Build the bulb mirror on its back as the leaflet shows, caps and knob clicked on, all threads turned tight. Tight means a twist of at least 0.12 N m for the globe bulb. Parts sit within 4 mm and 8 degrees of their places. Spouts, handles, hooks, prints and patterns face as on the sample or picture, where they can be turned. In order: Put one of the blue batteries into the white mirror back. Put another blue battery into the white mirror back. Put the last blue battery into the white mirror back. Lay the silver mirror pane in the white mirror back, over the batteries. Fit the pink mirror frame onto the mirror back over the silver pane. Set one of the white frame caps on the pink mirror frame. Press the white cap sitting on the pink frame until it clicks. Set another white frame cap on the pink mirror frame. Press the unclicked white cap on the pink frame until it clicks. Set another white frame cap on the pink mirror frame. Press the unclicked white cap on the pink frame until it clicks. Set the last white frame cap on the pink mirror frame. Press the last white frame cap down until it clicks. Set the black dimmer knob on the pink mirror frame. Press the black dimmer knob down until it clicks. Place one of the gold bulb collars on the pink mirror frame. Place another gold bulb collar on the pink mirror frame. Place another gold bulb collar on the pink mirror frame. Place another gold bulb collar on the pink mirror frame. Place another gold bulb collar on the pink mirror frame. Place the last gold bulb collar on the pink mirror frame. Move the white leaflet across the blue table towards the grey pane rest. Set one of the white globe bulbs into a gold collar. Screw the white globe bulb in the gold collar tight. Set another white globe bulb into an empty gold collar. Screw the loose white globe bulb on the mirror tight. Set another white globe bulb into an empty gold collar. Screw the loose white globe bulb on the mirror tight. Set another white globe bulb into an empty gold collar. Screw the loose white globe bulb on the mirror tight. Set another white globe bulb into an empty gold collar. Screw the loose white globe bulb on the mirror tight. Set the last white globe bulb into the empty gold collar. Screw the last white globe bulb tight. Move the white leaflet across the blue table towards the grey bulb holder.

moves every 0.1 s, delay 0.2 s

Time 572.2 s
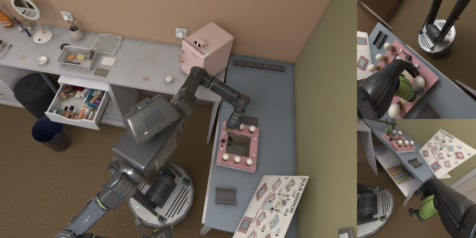C560 R486830284496597526596496529027t515518624i515575626m506543574r490540566l479539559e392785271 L582838434513593534535464587042t515482624i524425625m507425625r490459564l478460557e527781478

L505499500500445499500l501500501
L503499500500459499500r500500501
L502499500501474500500
L501500500501488500500l500501501
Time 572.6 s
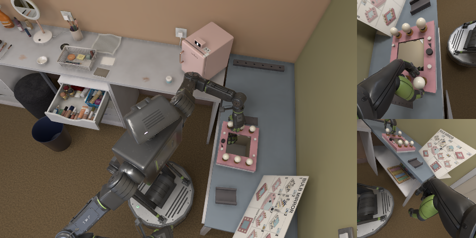C560 R486830284496597526596496529027t515518624i515575626m506543574r490540566l479539559e392785271 L583838434484593532459464584042t515482624i524425625m507425625r490459565l478460559e519790476

hold
L500500499500500500500
L500499499
hold
